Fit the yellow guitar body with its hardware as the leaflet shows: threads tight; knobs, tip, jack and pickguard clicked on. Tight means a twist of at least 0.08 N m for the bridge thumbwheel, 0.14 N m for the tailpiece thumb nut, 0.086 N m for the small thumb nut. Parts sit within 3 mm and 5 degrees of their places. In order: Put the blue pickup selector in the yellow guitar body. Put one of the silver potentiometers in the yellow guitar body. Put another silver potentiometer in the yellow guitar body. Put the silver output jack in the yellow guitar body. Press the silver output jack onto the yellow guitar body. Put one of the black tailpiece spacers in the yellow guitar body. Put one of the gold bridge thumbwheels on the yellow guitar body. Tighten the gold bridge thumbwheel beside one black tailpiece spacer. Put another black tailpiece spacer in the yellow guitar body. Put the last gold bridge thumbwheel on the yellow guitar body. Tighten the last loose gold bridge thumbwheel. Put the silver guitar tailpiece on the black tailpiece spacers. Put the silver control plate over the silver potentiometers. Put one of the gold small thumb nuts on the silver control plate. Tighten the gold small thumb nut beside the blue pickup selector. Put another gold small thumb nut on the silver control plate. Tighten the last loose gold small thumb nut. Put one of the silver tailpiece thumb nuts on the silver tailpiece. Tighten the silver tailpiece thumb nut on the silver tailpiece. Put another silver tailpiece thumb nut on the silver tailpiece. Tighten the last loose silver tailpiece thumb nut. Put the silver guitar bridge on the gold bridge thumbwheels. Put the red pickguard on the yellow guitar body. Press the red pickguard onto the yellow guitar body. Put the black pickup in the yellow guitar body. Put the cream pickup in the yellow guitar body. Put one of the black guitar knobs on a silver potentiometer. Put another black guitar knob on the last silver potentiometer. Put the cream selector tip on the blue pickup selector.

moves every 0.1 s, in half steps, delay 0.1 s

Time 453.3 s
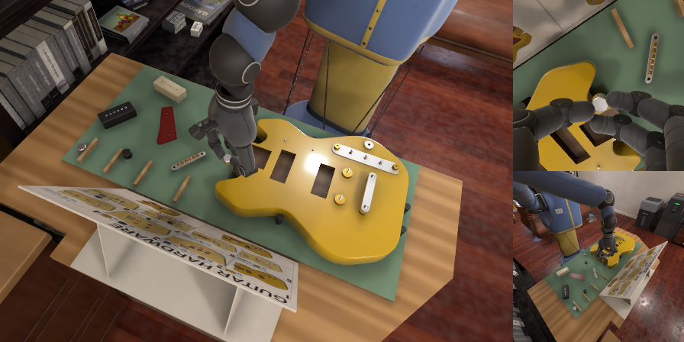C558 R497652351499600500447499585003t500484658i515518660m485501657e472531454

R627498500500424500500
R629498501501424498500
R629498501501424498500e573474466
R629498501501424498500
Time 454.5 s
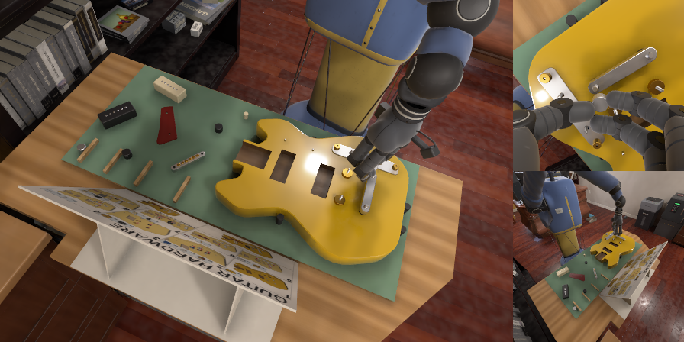C558 R574655351499600501417499444003t500484658i515518660m485501657e520517437

R506502502498496499500
hold
hold
hold
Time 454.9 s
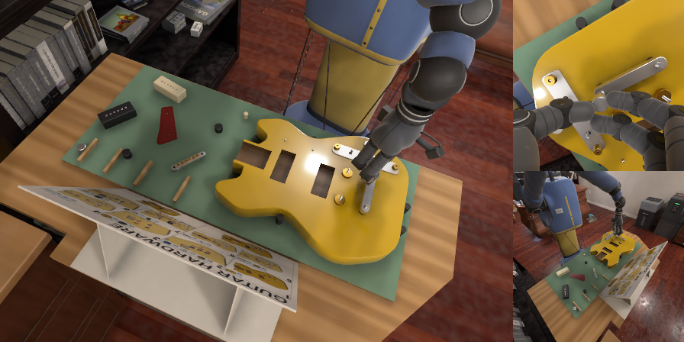C558 R575656351499600500420499440003t500484658i515518660m485501657e522517436

hold
hold
R499498502
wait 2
R502498501t500505498
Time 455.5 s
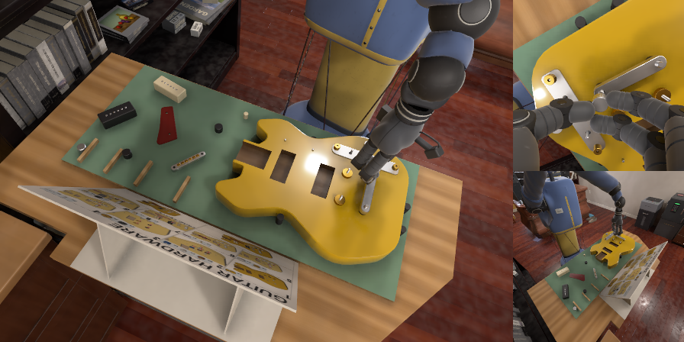C558 R575656351499600500420499440003t500484658i515518660m485501657e521517437

hold
R503500499
R504504495
R505504493
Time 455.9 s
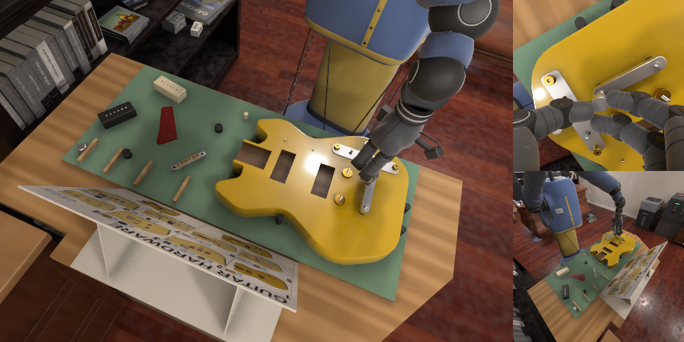C558 R575656351499600500420499440003t500484659i515518660m485501657e521517436

hold
hold
hold
hold
hold
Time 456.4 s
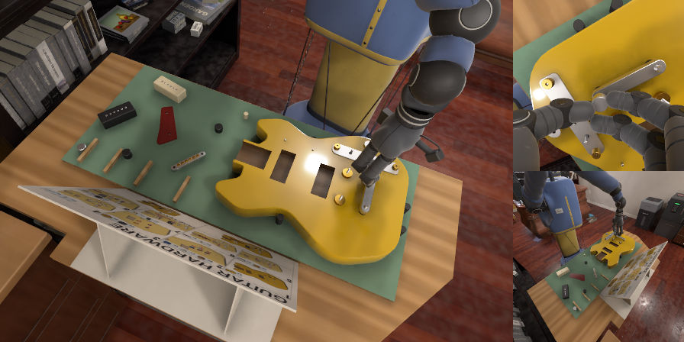C558 R575657350499600500420499440003t500484659i515518660m485501657e522518436

hold
R501500503
R503504503
R501504503
R502504501
R502504501
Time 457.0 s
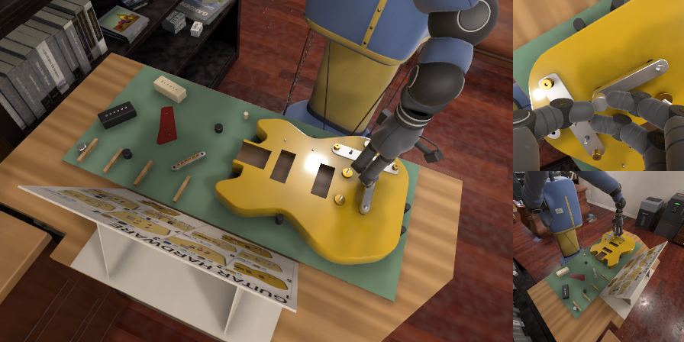C558 R575658350499600500420499440003t500484659i515518660m485501657e522518435

R502506501
R501506503
hold
R502498501
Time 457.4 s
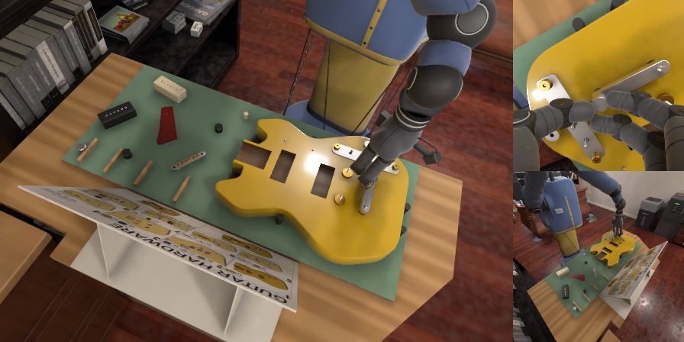C558 R575659350499600500420499440003t500484659i515518660m485501657e521519435

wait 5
R503498503500520500500
R503498503500542500500
R503498503501570498500
R505498504501594498500
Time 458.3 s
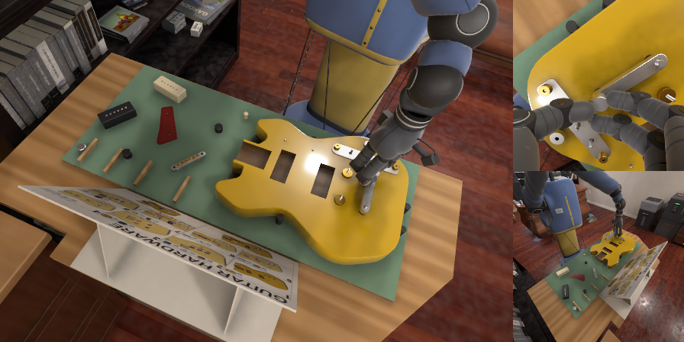C558 R575659350499600500412499453003t500484659i515518660m485501657e520520434

R506500502500606500500
R506500502500606500500
R506500500500608500500
R506500500500608500500e472544482
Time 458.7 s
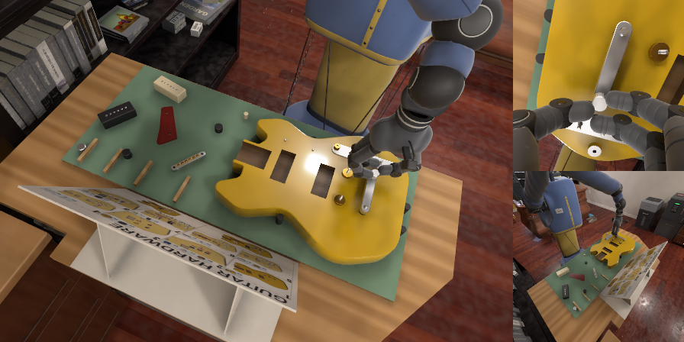C558 R576659350500600500403500522003t500484659i515517660m485501657e512529431

R507500498500608500500
R505500498500608500500
R505500498500608500500
R503500497502608501500e485544482
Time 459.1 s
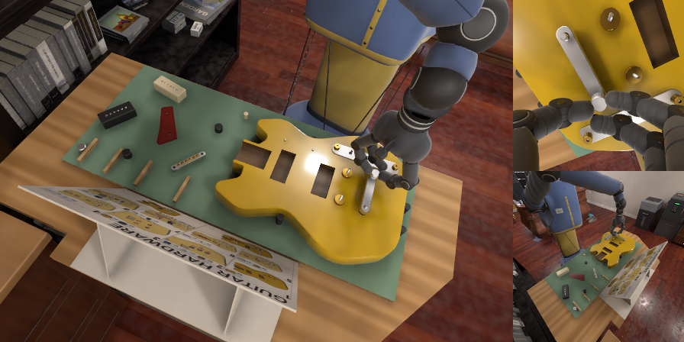C558 R577658349501600500447501585003t500483659i515517660m485501657e506538427

R503500497502608501500
R501500496500604500500
R501500496500602500500
R499500497500602500500e490538486
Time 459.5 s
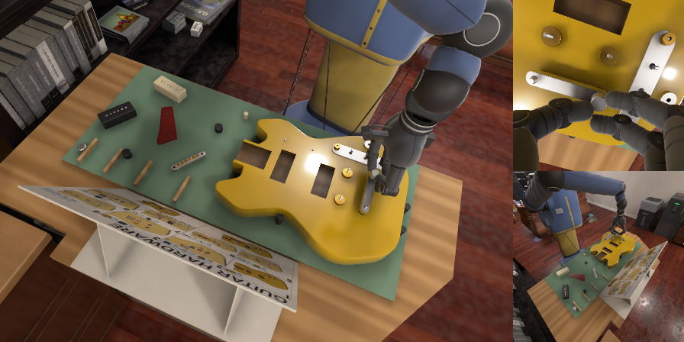C558 R578659348501600500522500598003t500483659i515516660m485501657e502546424

R499500497500604500500
R498500499500604500500
R498500499500602500500
R498500499502600501500e493532489
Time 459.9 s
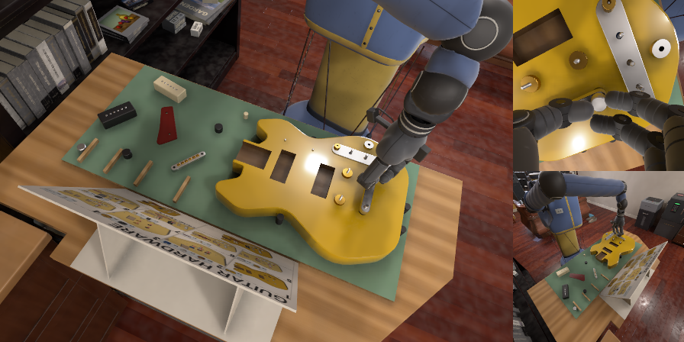C558 R577659347501600500583500556003t500483659i515516660m485501657e499554422

R497500501502596501500e496520494
R497500501500590500500e502496501
R497500503500588500500
R499500504500586500500e492514497
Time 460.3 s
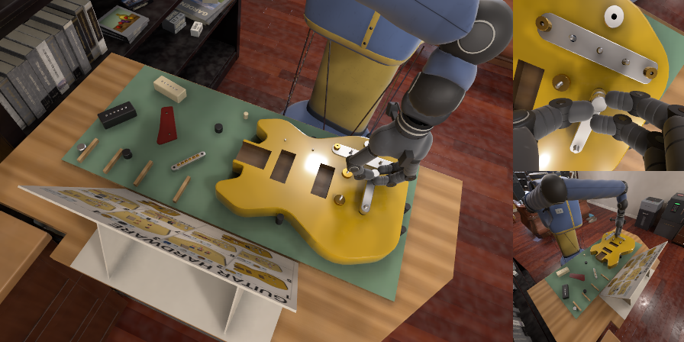C558 R575659346501600500599499489003t500483659i515517660m485501657e498557421

R499500504500586500500e497500501
R499500504499590502500e501490503
R499500504500594500500
R501500504500594500500e494508500
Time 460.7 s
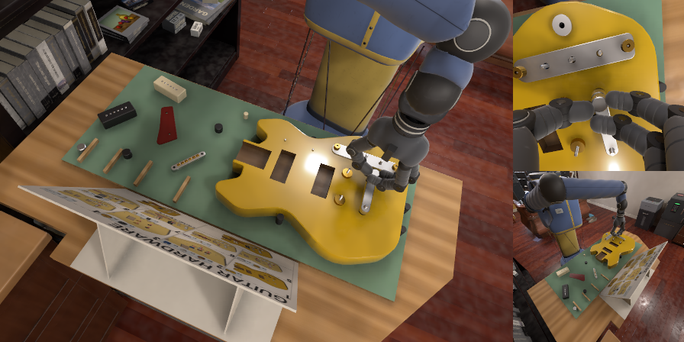C558 R574659347500600500573500431003t500483659i515517660m485501657e497556422

R500500506500592500500e501492504
R500500506500590500500
R501500504500566500500
R502500501500530500500
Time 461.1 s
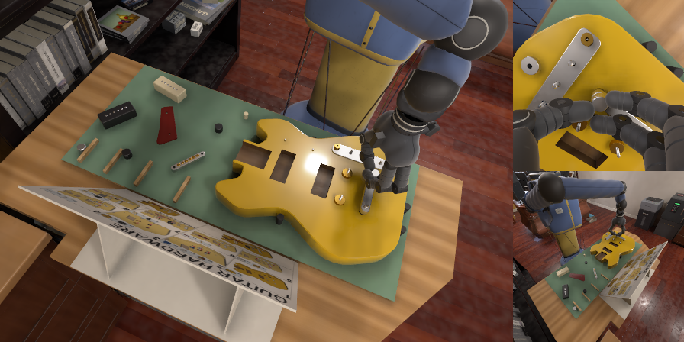C558 R574659348500600500514500401003t500484659i515517660m485501657e496557422

hold
hold
R502498501500500500500
hold
hold
